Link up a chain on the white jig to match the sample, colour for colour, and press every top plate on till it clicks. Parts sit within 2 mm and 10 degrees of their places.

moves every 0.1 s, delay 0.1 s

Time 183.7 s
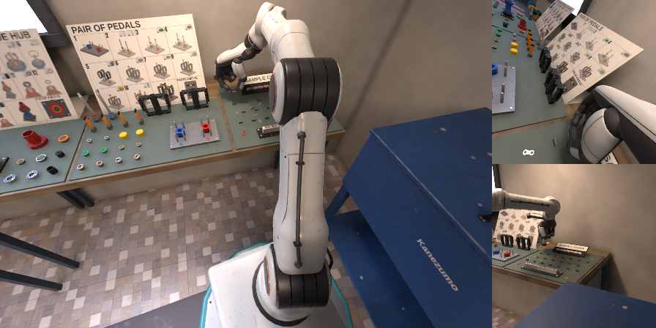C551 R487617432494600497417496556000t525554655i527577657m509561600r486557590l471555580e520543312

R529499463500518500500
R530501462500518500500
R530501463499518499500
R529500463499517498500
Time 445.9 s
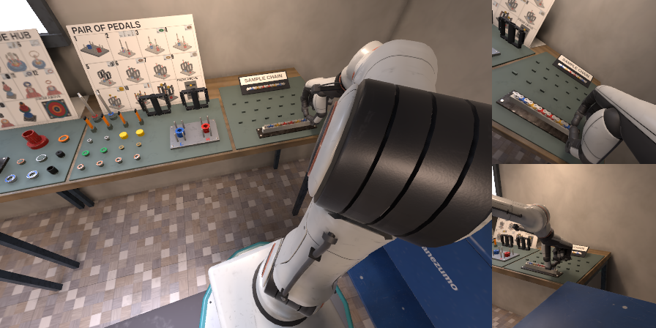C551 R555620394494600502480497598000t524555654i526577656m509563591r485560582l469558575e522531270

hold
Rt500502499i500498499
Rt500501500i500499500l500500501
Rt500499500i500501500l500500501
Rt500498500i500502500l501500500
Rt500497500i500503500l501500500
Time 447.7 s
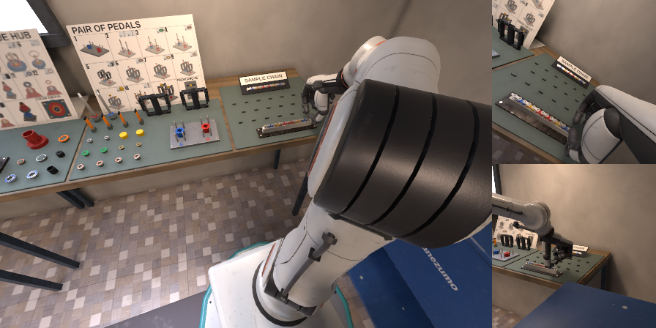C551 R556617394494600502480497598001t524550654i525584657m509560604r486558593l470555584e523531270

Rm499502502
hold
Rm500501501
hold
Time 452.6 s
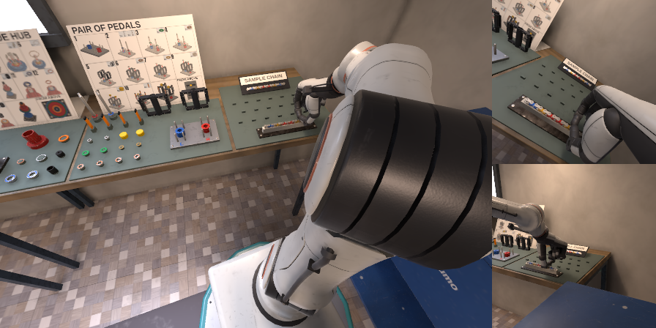C551 R549620392494600502478497598000t524557654i527575656m509563592r486560582l470558574e521531266

R499511499t501504498i501496498m500500503r500499503l500499503
R499514499t502513493i502488493
R499517499t503514494i502487494m500500501r499500500l501500500
R498518499t503515494i502487494m500500499
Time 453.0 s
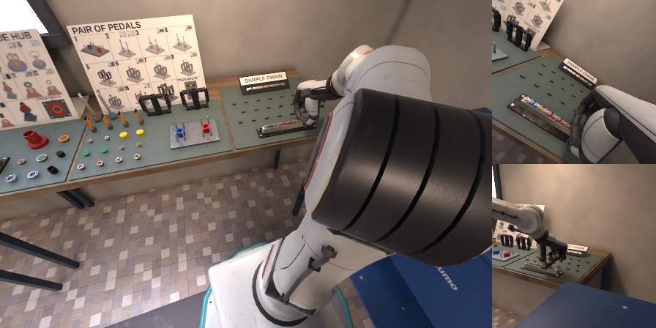C551 R550622396494600503478496598000t525558651i529573653m509563595r486559585l469557577e522531271

Rr500501498
R498513499t500496504i497504505m499499511r500498510l501498508
R499508499t501499504i499501505r500498510
R499501499i499501504
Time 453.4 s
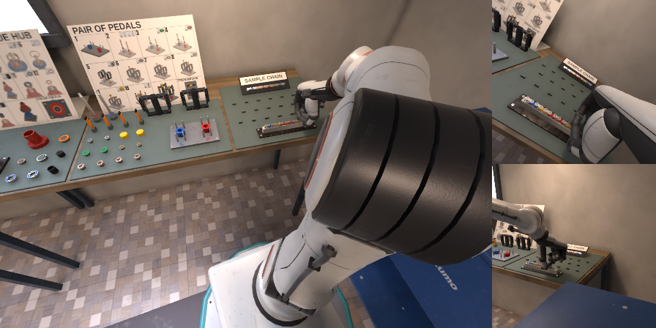C551 R550621397494600503478496598000t524557652i527573654m509561603r486557592l470556583e522531271

R499495498t501501502
R499494498t502506497i501495498m500501499r500500499l500500499
R499495499t503516491i503485491m500500496r500500496l500500496
R498498500t504523486i505478485m500500495r500500496l501500496
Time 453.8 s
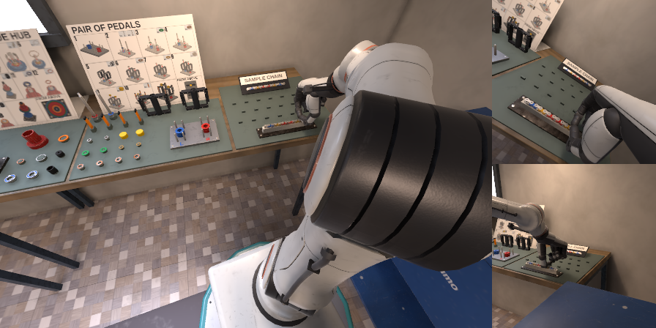C551 R549619392494600502478497598000t524558654i527573656m509561603r486557592l470556583e520531266

Rt504522487m500500495r500500496l501501496
Rt504521488m500500495r500500496l501501496
R494500498m500500496r500501496
R486500496t504519489i504482488m500500496r500501496l500501497
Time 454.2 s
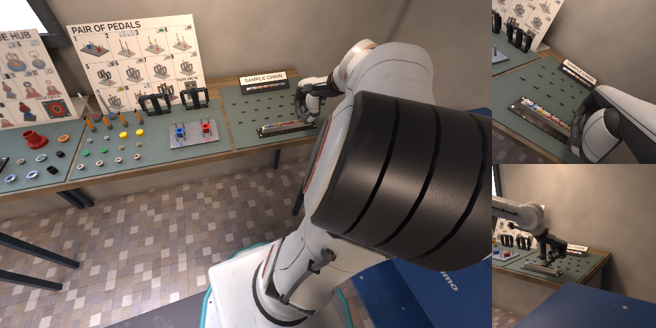C551 R548619392494600502478497598000t523559653i527573655m509561597r486557586l470557578e520531266

R483501496t503514492i503486491m500500496r500501496l500501497
R486504497t503509495i503491494m500500496r500501496l500501497
R492507498t502504497i502495497m500500496r500501496l500501497
R496508498t501499499i499500499m500501496r500501496l500501497
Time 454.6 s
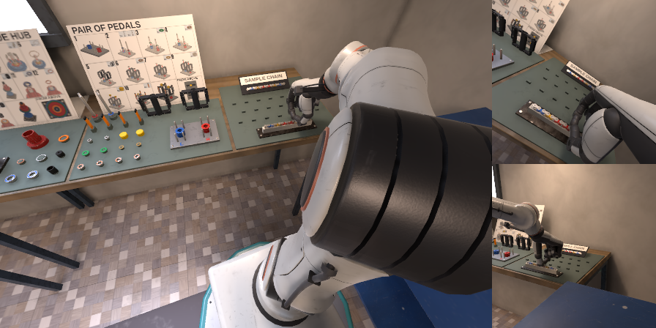C551 R543620391494600502478497598000t524558653i531572655m509561591r486558582l469558574e520531263

R498510499t500497501i497503501m500501496r499501496l500501497
R498511500t500497501i499503501m500502500r499502500l500501500
R499513499t501507497i501495497m500501504r499501504l501499503
R499516499t503516493i503487493m500500505
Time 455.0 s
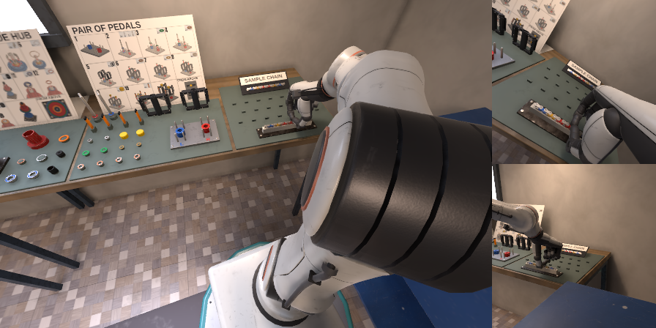C551 R543621391494600503478496598000t524556651i529573653m509563590r486560581l469559573e520531264

R499517499t504521490i503482489m500500501r500501501l501499501
R499516499t504519492i504484493r500501498
R499513499t503517494i503486495l500501499
R498507499t503514496i502488497r500500499
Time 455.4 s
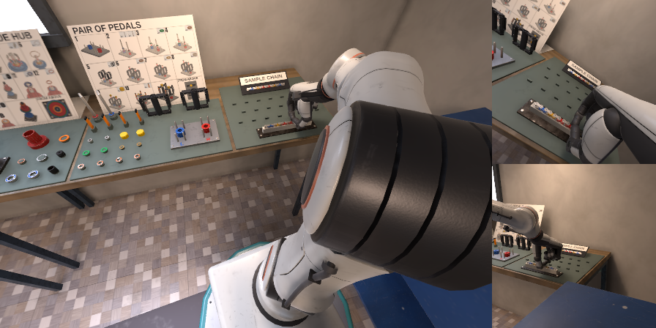C551 R544622395493600503478496598000t524557651i527572652m509563591r486560581l469559574e521531268

R498501499t503512497i502491498m500500501r500500501l501500501
R499495499t502509498i501493499m500500502r500499502l501499502
R498493499t501506498i500496499m500499503r500499503l501499503
R498494499t501507498i499494498m500499504r500499503l501499503
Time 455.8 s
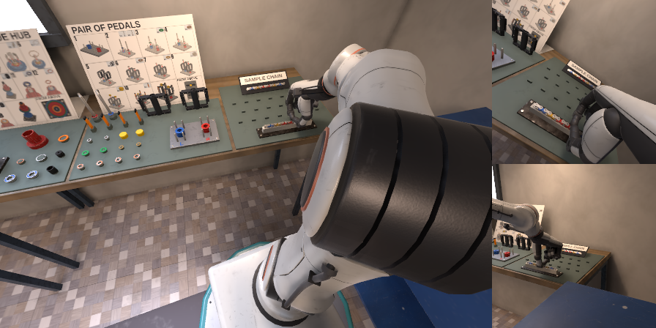C551 R543619391494600502478497598000t523557654i527572655m509563593r486559583l469558575e519531263

Rt502508497i501493497
Ri501493496m500500502
R499501500t503510496i502492496
Rt503510495i502491495
R497501499t503511495
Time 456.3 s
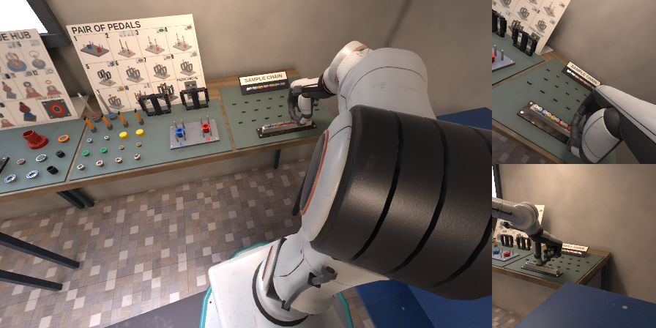C551 R543619391494600502478497598000t523558654i528573656m509562596r486559585l470557577e519531263

R490500497t502506497i500495497m500500496r500501496l500501497
R483499496t501501499i499500499
R484502496t501500499m500501496
R489505497i500500499m500501500r500500501l501500501
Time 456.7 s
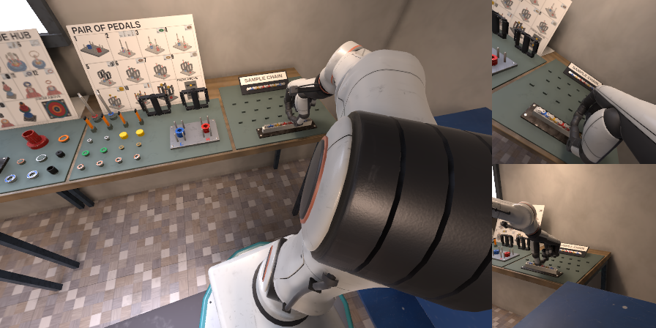C551 R538619390494600502478497598000t523557654i527574656m509562593r486560582l469558575e519531260

R494508498m500500503r500500502l501499502
R497509499r500499503l501499502
R498510500m500499503l500499502
R498513500t502509496i502491496m500500502r500499502
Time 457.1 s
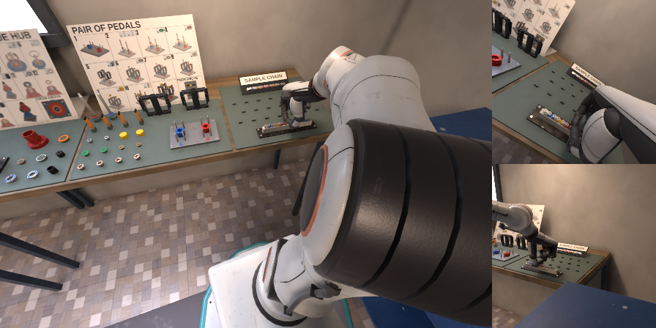C551 R537621389494600502478496598000t524556653i527574655m509562595r486559585l470557576e519531260

R498516499t503516493i503486493m500500501r499500500
R498518499m500501499r500501498l501501499
Rt503514495i502489496m500500498l501501498
R498516499499499499500t502511497i501491498
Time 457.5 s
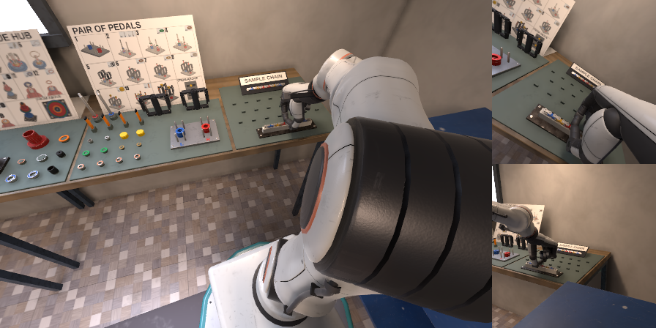C551 R537622394493600503479495598000t524557651i527572653m509563595r486559584l469557577e520531264

R498511499t502509499i501494500l501500500
R498505499t501506500i500496501m500500502r500499502l500499502
R498499499t501504501i500498502m500500503r500499503l500499503
R498494499m500500504r499499503l500499503
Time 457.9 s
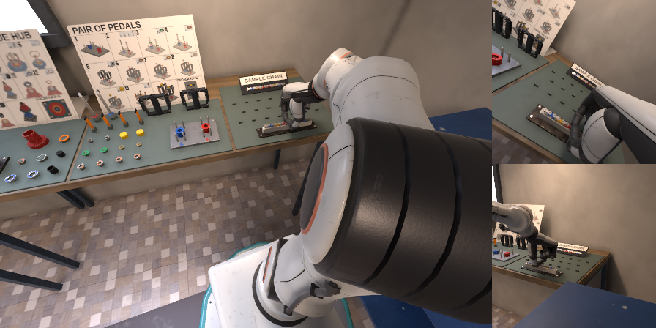C551 R537621393494600503478496597000t523557653i527572654m509562595r486559585l469557577e520532264

R499494500t502505499r499500502
Rt502506498i501496498l501500501
Rt502506497i501495497r500500501
R498501499t502507497i501494497
